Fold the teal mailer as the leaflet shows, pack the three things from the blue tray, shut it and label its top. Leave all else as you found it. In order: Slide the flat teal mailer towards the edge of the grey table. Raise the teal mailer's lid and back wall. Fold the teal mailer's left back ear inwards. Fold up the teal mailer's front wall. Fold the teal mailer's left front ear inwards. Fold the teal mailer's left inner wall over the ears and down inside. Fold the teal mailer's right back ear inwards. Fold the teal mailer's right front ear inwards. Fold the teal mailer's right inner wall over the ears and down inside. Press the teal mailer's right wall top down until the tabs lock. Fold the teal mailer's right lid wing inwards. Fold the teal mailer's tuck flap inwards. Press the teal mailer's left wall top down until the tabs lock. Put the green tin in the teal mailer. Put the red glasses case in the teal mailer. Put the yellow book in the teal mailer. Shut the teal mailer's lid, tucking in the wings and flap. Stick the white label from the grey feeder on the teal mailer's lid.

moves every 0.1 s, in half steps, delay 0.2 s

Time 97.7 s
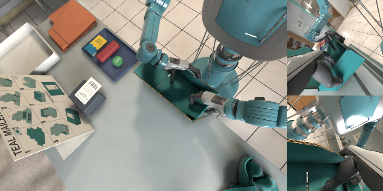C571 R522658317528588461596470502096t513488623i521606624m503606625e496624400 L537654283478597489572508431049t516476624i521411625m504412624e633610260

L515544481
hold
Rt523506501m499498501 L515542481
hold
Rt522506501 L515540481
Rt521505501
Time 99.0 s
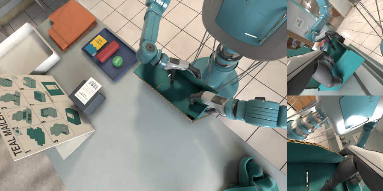C571 R522658317528588461595470502096t514488623i521606624m504606625e496624400 L537654283479597489572507431049t516475624i520411625m503412624e633609260

L515470483513506513500t500503500i500499500m500497500
L519474477512504511500t500503500i500499500
L517482479508502508500i500499500m501500500
Rt524505500m498497501 L509492488m500502500
Lm500504500
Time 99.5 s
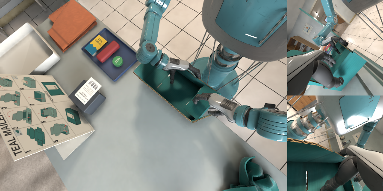C571 R522658317528588461596471502096t515488623i521606624m505606625e496624400 L540648280470595500568521430054t516478624i520408625m503409624e639607259

Lm500504500
Rt522505500 Lm500504500
Rt521505500m498497500 L498502498m500504500
Rt520505500 Lm500504500
L492504506500500498500t500499501i501507501m501504501
Rt519505501m498497500 L477510523i501508501m501505501
Rt517505501 L469514533498500496500m500505501
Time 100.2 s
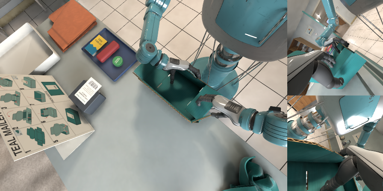C571 R522658317528588462596470502096t515488623i521606624m504606625e496624400 L541646279468595502567524430053t516479624i520407625m503414625e641606259

Rt516505501 L477520525494498492500t500498500i500505500m500505500
Rt518505501m498498501 L490522510492498490500t500497500i500504500m500505500
Rt518505501 L498526502493498488500t500501500i500505500m500504501
Rt517505501 L502530498493498488500i500505500m500504501
L502534496493496486500i500505500
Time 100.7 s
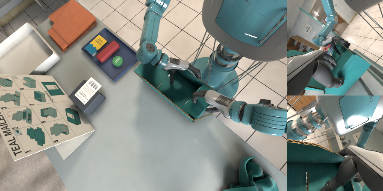C571 R522658317528588462596470502096t513487623i521606624m504606625e496624400 L536648284472596498569519430046t515480625i521416625m504422624e635608260

Rt516505501 L504540494491496484500i500505500m501503501
Rt515506502 L506546494489496481500i500505500
Rt513506502 L508552492489496481500
Rt512506502m500497500 L510560490489496481500
Rt513506502 L515566489489496481500
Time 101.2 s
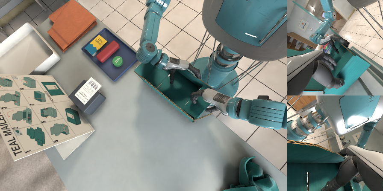C571 R522658317528588462595470501096t512488623i521606624m503606626e496624401 L536648284477597493571512431045t515482625i521419625m504425623e632608259

L517572487489498481500t500499499i501505500m500497503
L519576483t501495499i501503500
Rt514506502m500498500 L521578479491500482500t502481496i501513499m501502503
L521580477t503469492i501524498m501508503
R496504494500500500500t513507502m501499500 L496504494502500498500t503466490i501529497m501511503
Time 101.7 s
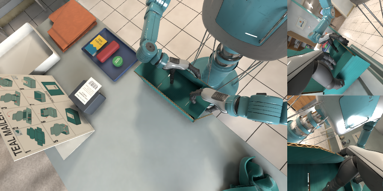C571 R522658318528588462595470500096t510488622i521606624m503606625e496624401 L536650285477597489572509432050t515483624i520413625m503423620e632609260

Lt503467490
Lm501512500
Rt506505501 L500512502t503472492i500518497m501508499
R502506502t506504501 L500512502494500494500t502477494i500515498m501506499
Rt504505501m498498501 Lt503481495i500509499m500506500
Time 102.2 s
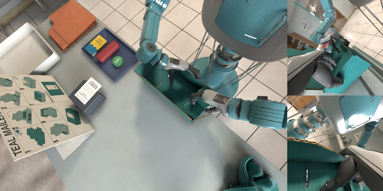C571 R522658317526588461596473501096t516490623i521606624m505607625e495624401 L535649283474596492572514432041t515479624i521420625m504424624e634609259

Rt503506501 L496504504t503482495i500508499m500505500
Rt502507502m498499501 L496504504t503480494i500510498m500505499
Rt502506501 Lt504477493i499510498m500505499
Rm498499500 Lt504476492i499511497m500506499
Lt504475491
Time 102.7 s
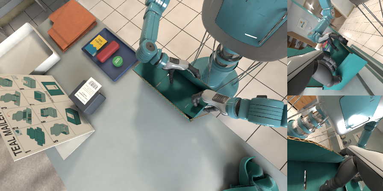C571 R521658317526588461596472501096t517491623i521606624m505606626e495624401 L536650283476597489572510432024t514471623i521431624m504432624e633609259

R502508500502500494500t503504501 Li500511497m500506498
Rt503502500m498498500 Lt505474490i500511497m500506498
Lt505473490i500512497m500507498
Lt505472489m500507497
Rt503502500 Lt505471488i500513496
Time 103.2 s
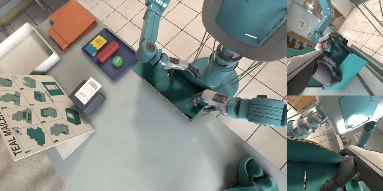C571 R522658317526588462596472501096t516492623i521606624m504606625e495624401 L536650283477597489572510432022t514470623i521432624m504433624e633609259

Rt503501499
Lt505470488i500514496m501507498
Rt503500499
hold
hold
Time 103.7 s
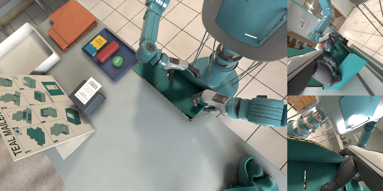C571 R522658317527588462596472501096t516491622i521606624m504606625e495624401 L536650283476597489572510432021t515470624i521433624m504434624e633609259

hold
hold
hold
hold
Rm498499501
hold
Lm500508497
Rm499499500
hold
hold
hold
hold
hold
Rm500499500
hold
hold
hold
hold
hold
hold
hold
hold
Rm499498500
hold
hold
hold
hold
Rm499499500
Li499513496m500509496
hold
hold
hold
hold
hold
hold
hold
hold
hold
Rm498499500
hold
hold
hold
Rm499498501
hold
hold
hold
hold
hold
Rm500498500
hold
hold
Rm499499500
hold
hold
hold
hold
hold
hold
hold
hold
hold
Lt506471488m501509495
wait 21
Lm501508498
hold
hold
hold
hold
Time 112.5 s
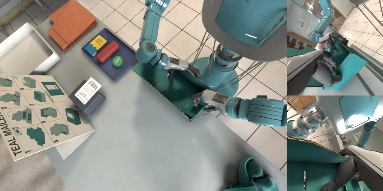C571 R522658317527588462596472501096t516491622i521606624m504606625e495624401 L536650283476597489572510431020t515470624i520434624m505435622e633609259

hold
Rm499498501
hold
hold
hold
Rm499498500
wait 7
Rm499499500
hold
hold
Lt504470488
L498508504
L498512504
L496518506
L494520508
L494522510i500513496m500505500
L494522510
hold
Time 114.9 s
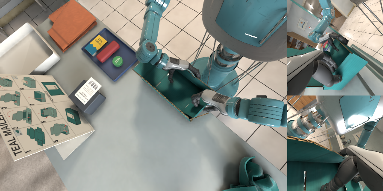C571 R522658317527588462596472501096t516491622i521606624m504606625e495624401 L535650283476596489572511432020t515471624i520435624m505436622e633609260

Rt503501501m499499500
hold
hold
hold
hold
hold
Rm499500500
hold
hold
hold
Rm500501500
Rm500501500
hold
Rm500499500
Rm500499500
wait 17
Rm500499501
hold
hold
hold
hold
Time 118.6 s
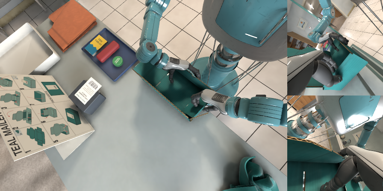C571 R522658317527588462596471500096t516491622i521606624m504606626e495624401 L535650284475596489572511432020t514471624i520435624m504436622e632609260

Rm500499500
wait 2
Rm500499499
R502504502
R508496508 L494522508
R513486513m500499500
R515476515m500501500 L498524506
R511478513t498497501
Rt497497500
R500498502t497497500
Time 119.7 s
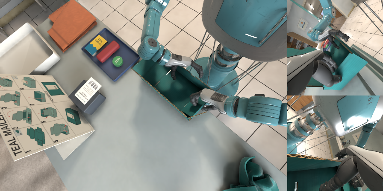C571 R525654320528588462595470500096t519491623i521606624m504606625e496624403 L534650284475596489572511432020t514471624i520435624m504436622e632610260

R498500500t498499500
hold
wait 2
R496502498
hold
R496502498
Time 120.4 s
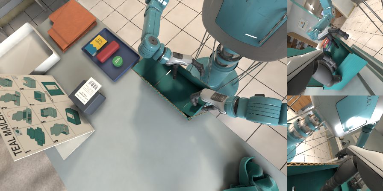C571 R525654320528588462595470501096t515488623i521606624m504606625e495624404 L534650284475596489572511432020t514471624i520435624m504436622e632610260

hold
hold
hold
R475454515516512505500
R449410530534522509500
R428406539540530502500
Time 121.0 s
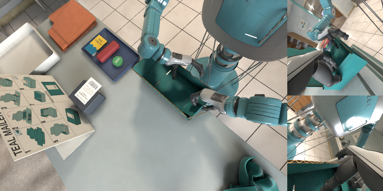C571 R525654320528588462595470501096t515488623i521606624m504606625e495624404 L534650284475596489572511432020t514471624i520435624m504436622e632610260

R418432542539536488500
R410462548533540471500
R404486550528544461500
R404504544526548461500
R406516534523552467500
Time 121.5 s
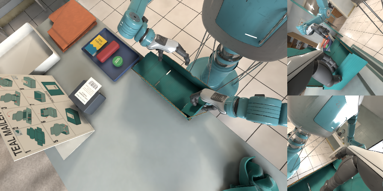C571 R507635331527595484589469465096t515488623i521606624m504606625e485614411 L534650284475596489572511432020t514470624i520435624m504436622e632610260

R411530518523556475500
R416542504523560483500
R418550496523562489500
R418550496523562489500
R418548496523562489500
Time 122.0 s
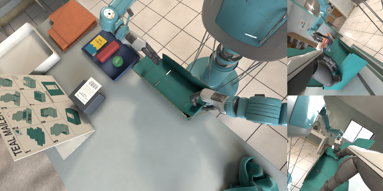C571 R484640339545588485550461423096t515488623i521606624m504606625e485612422 L534650284475596489572511432020t514470624i520435624m504436622e632610260

R424548495521560487500
R453544478513554475500
R488536459502548462500
R523530443492540454500 L500524504
R543526436486532451500e539542476
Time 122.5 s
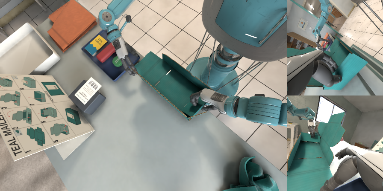C571 R466652337548584475496474404096t515488623i521606624m504606625e487613425 L534650284475596489572511432020t514471624i520435624m504436622e632610260

R553522440488514463500
R556518452493496482500
R552520464496488494500
R539526474498486500500
R521536485
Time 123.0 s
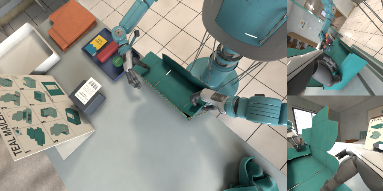C571 R477657322567562458468473409096t515488623i521606624m504606625e495622418 L534650284475596489572511432020t514471624i520435624m504436622e632609260

R508544496
R506540502t492502500
R508530502t489501500
Rt484500500
Rt480500500
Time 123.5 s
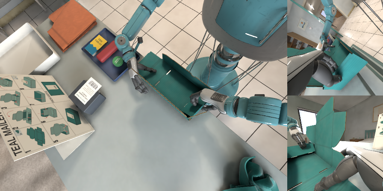C571 R482662318570561463474474407096t531488623i521606624m504606625e496624412 L534650284475596489572511432020t514470624i520435624m504436622e632609260

Rt477499500
Rt475499500
Rt473499499
Rt471499498
R504520504494496506500t469499497
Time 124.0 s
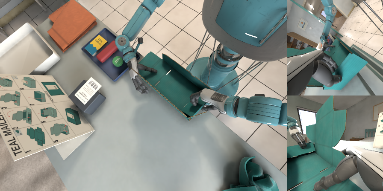C571 R482662318571561463473475407096t532488623i521606624m504606625e496624412 L534650284475596489572511432020t514470624i520435624m504436622e632609260

R506518502490490510500t467500497
R508516502483484513500t466499496
R508516502481482515500t466499496
R506518504481484515500
R506518506479486513500t466498496
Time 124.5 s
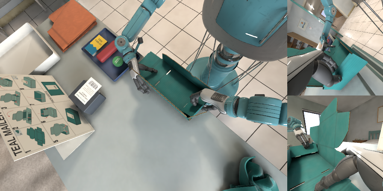C571 R484661318572561466480470407096t530489623i521606624m504606625e496624410 L534650284475596489572511432020t514470624i520435624m504436623e632609260

R504518506477490511500
R504518506478490509500t466496495
R504518506480492509500t465495495i501500500
R504520506i503499501
R504522506488496509500t462494494
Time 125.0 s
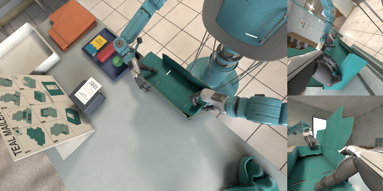C571 R485659318572560465490460409096t531490623i518607623m504606625e496624407 L534650284475596489572511432020t514470624i520435624m504436623e632609260

Rt461494493i504497501
Ri504495502
Rt460493492i505495502 Lt504473490i500512496
Rt458493491 L496524508t502487497i500505499m500502500
Ri506496502 L491522512t500501500i500499500m500499500
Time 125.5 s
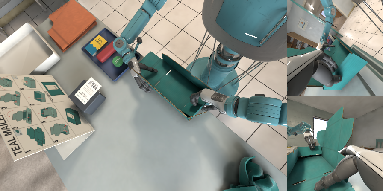C571 R485659318572559465490459409096t531489623i518607623m504606625e496624407 L534650284475596489572511432020t514470624i520435624m504436623e632609260

L489520514498502492500
Rt458493490i506495501 L488516509496502490500t501499499i500497500m500498500
R504524508t458493490i506494501 L488508507495502488500t502497499i500498500m500498500
R502524508487494511500t459492490i504497500 L488502507495504488500t502498499i500496500m500496500
Ri503495502 L486502507496504490500t503502499i501490501m500492501
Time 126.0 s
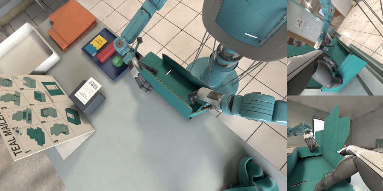C571 R485659318572559464489459410096t529488623i522604625m504606625e496625407 L533652286480597487572506431030t512479624i520433624m504434623e629610261

R502526508486494509500i502492503 L488500507496504492500t503502499i501488501m500493502
R502526510t461491490i501491503 L490500506496502494500t502499500i501489501m500495502
R502526510488492509500i501492502 Lt502498500i501496501m500497502
Rt462491490i501492502 Lt500494500i500502500m500499501
Ri501491502 Lt500486499i500509500m500502500
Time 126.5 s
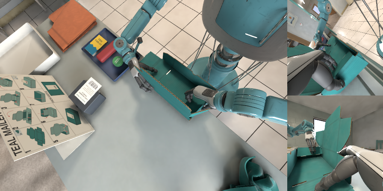C571 R485658318572559464490457410096t529487623i522603625m504606625e496625407 L532652287487598484571498429049t515486624i521419625m504426625e622610260

Ri501491502 Lt501475496i499515498m500507498
Ri501490502 Lt502469493i499517497m500510497
Rt463491491i501490502 Lt501474494i500511498m500505499
Ri501490502 Lt500484497i500502500
R506530508490494510500t464493492 Lt499490498i500497501m500498501
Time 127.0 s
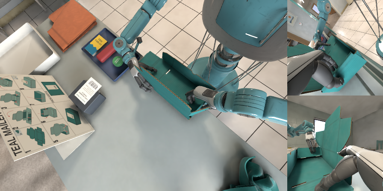C571 R485658318572559464490456410096t528485622i521600625m504606625e496624407 L532652286487598483571497429029t516477624i520434624m504433623e622610260

Rt466494492 Lt498494499i500495501m500497501
Rt466494493 Lt498496499i501494501m500497501
Lt498497500i501495501m500497501
Rt466494493 L494500502t498498500i500496501
Lt498498500
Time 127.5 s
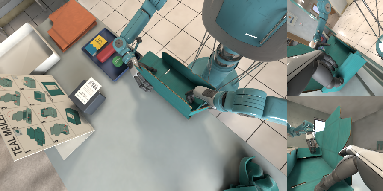C571 R485658318572559463491456411096t529485622i521599626m504606625e496624407 L532652287487598483571497429035t516479624i521429625m504430624e622610260

Rt466495494
Rt467495494 Li500499500
Lt499498500
Ri501491502 L498502500t499494499i500502499
Rt466495494 L504512498502498498500t500483496i500508498m500504499
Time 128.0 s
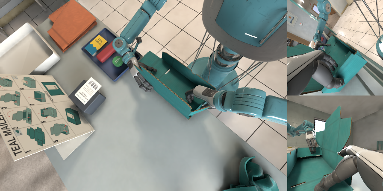C571 R485658318572559464491456411096t529485622i521599626m504606625e496624407 L532652287487598484571498429039t515481625i521425626m504428625e622610260

Ri501490502 L510520498504494496500t502471492i500516496m500508498
Rt466496494 L512522501504494496500t503467489i500518495m500510497
Ri501491502 L508520506502496498500t505472490
L504520510t506473490i499512497m500507498
Rt467497495 L501520514
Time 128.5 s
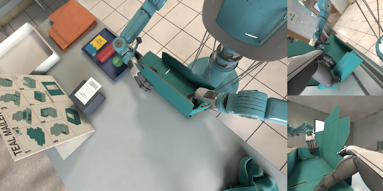C571 R485658318572559464492456411096t529485622i521598626m504606625e496624406 L534654286489598484573497432015t512468622i521438622m504437622e624610261

R506530506i501493501 L499518512t506478492
L497514512502500498500t505483495i500504499m500500501
Rt468498496i500494501 L497514512t505489498i501499501m500497502
Lt504494499i501496501m500496502
Lt504498500i501494502m500495502
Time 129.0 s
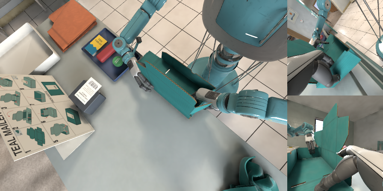C571 R485658318572560464492456411096t529485622i522596626m504606625e496624406 L535656286489598484574497433009t512466622i520443622m504441622e626611261

Rt468498496i500495501 Lt503499500i500494501
Lt503500500i500495501m500497501
Rt467498496i500496501 Lt502500501m500498501
Rt465498495 Lt502499500
Rt464498495i500496500 Lt501496499i500502500
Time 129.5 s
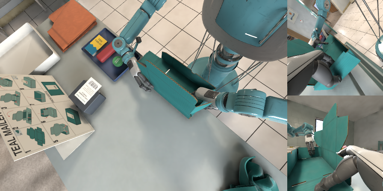C571 R485658319572560465493456410096t529486622i521596627m504606625e495624406 L535657287489598484574497433022t513471623i521434624m504435625e625612261

Ri500497500 Lt501494499i500503500m500501500
Rt463499494 L498506498t501488497i500507499m501504499
R506530506i500496501 L502512496498502500500t503478493i499513496m501507497
R504530506492498506500i500495501 L504516496t504471488i499517493m500509496
Rt463500494 L502520496498504500500i499514494
